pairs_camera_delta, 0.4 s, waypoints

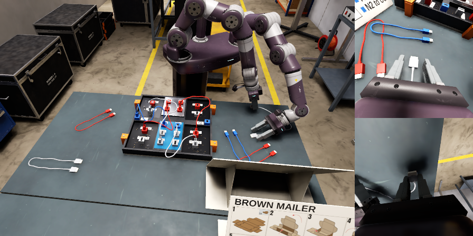R 430 -70 1227, 34 70 63, 12 -69 71, 23. L 395 78 1104, -80 52 29, -18 -67 72, 50. Base. Camera 837, 0 -72 -69

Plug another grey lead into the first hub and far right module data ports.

R: position x=+0 y=+0 z=+0 grip=-23 | L: position x=+0 y=+0 z=+0 rotation rx=+0.0 ry=+0.0 rz=+0.1 grip=-38 | base forward=+0 left=+0 turn_left=+0.0
